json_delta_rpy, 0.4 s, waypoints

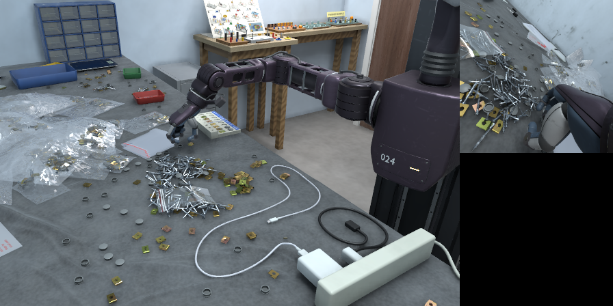R 354 -516 48, -1 0 -100, 96 -28 -1, 13, tips 14 21 91, 14 57 92, 6 37 62, -8 34 55, -18 33 50. Base. Camera 899 302 512, -59 -67 -45, -75 66 1

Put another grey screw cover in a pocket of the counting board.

{"arm": {"position": {"x": 137.8, "y": 77.4, "z": -0.6}, "rotation": {"roll": 0.0, "pitch": 0.1, "yaw": 4.0}, "grip": 0.17, "thumb": {"thumb_x": 0.1, "thumb_y": 0.1, "thumb_z": -0.1}, "index": {"index_x": -0.3, "index_y": -0.5, "index_z": -0.1}, "middle": {"middle_x": 0.0, "middle_y": 0.0, "middle_z": 0.1}, "ring": {"ring_x": -0.1, "ring_y": 0.0, "ring_z": 0.0}, "little": {"little_x": 0.2, "little_y": -0.1, "little_z": 0.1}}, "base": {"forward": 0.1, "left": 0.0, "turn_left": 0.0}}
